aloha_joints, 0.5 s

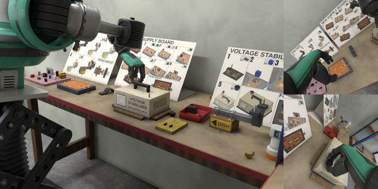R joints 84 10 -90 67 56 -112 143, 554 -87 828, 1 0 -100, 4 -100 0, 17, tips 12 29 125, 24 61 126, 6 62 125, -10 42 56, -22 42 51. L joints 83 81 -73 135 59 -72 57, 448 244 953, 0 0 -100, -100 1 0, 43, tips 15 -18 124, 24 -76 126, 6 -76 125, -10 -40 66, -22 -39 60. Torso joints 227. Base. Camera -419 -915 1192, 73 60 -32, 64 -77 1
[1.445, 1.410, -1.273, 2.348, 1.032, -1.248, 1.000, 0.45, 0.015, -0.018, 0.124, 0.024, -0.076, 0.126, 0.006, -0.076, 0.125, -0.010, -0.040, 0.066, -0.022, -0.039, 0.060, 1.466, 0.176, -1.563, 1.173, 0.969, -1.963, 2.489, 0.18, 0.012, 0.029, 0.125, 0.024, 0.061, 0.126, 0.006, 0.062, 0.125, -0.010, 0.042, 0.056, -0.022, 0.042, 0.051, 0.227, 0.000, 0.000, 0.000]

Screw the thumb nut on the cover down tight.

[1.445, 1.409, -1.272, 2.346, 1.034, -1.247, 0.998, 0.45, 0.015, -0.019, 0.125, 0.024, -0.076, 0.126, 0.006, -0.076, 0.125, -0.010, -0.039, 0.066, -0.021, -0.039, 0.059, 1.463, 0.095, -1.531, 0.997, 1.037, -2.016, 2.615, 0.03, 0.019, 0.045, 0.119, 0.022, 0.052, 0.122, 0.005, 0.056, 0.122, -0.010, 0.043, 0.056, -0.022, 0.042, 0.051, 0.226, 0.000, 0.000, 0.000]
